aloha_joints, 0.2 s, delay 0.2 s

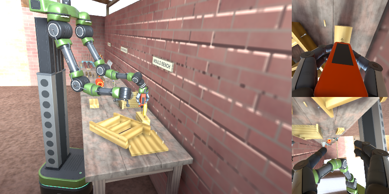R joints 16 18 77 69 -102 161, 492 -163 269, -55 68 -48, -78 -62 0, 69, tips 0 -44 145, 12 42 147, -12 43 147. L joints -22 28 66 -26 -67 -131, 657 35 178, -4 -4 -100, 93 38 -5, 35, tips 0 29 144, 12 -23 145, -12 -24 146. Torso joints 749. Base. Camera 723 -1503 745, -2 95 -31, 100 5 8
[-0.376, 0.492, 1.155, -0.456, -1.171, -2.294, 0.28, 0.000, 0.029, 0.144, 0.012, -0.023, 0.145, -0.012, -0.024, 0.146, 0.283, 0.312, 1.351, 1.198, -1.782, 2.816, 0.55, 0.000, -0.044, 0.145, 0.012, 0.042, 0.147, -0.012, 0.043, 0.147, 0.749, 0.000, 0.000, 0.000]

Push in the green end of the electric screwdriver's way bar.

[-0.373, 0.488, 1.064, -0.473, -1.076, -2.244, 0.16, 0.000, -0.005, 0.130, 0.012, 0.003, 0.135, -0.012, 0.003, 0.136, 0.283, 0.311, 1.352, 1.198, -1.782, 2.816, 0.56, 0.000, -0.044, 0.145, 0.012, 0.043, 0.147, -0.012, 0.043, 0.147, 0.749, 0.000, 0.000, 0.000]
